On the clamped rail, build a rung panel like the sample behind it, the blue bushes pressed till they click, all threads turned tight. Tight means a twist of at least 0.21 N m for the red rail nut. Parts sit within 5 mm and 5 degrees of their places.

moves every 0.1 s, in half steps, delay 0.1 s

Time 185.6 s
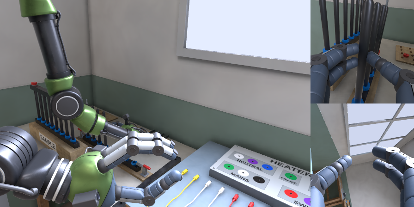C520 R507550321597475507475403498030t500476646i512523647m488523647e363542311 L446618492407500536536500593008t500513644i512489646m488489646e428566429

Lt500501500i500499500m500499500
L507502498t500502500i500498500m500498500
L531498490501500498500t500502500i500498500m500498500
L555494483502498494500
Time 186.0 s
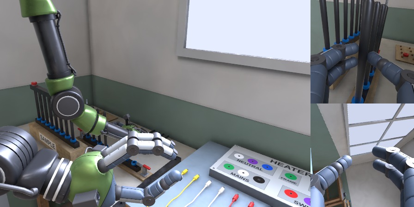C520 R507550321597475507475403498030t500476646i512523647m488523647e363542311 L447618491407500536536500593012t500516645i512486646m488486646e429566430

L563496490505492485500i500498500m500498500
L555502506507484473500i500497500m500498500
L542508521508478465500t500501500m500498500
L531510528509476463500t500502501
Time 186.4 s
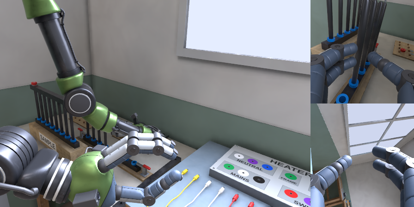C520 R507550321597475507475403498030t500476646i512523647m488523647e363542311 L458618491405509530530493595015t500517645i512484646m488484646e438564432

L523512531509476461500m500498501
L521512531509478461500i500499501
L521512531509478461500
L522512529509478461500
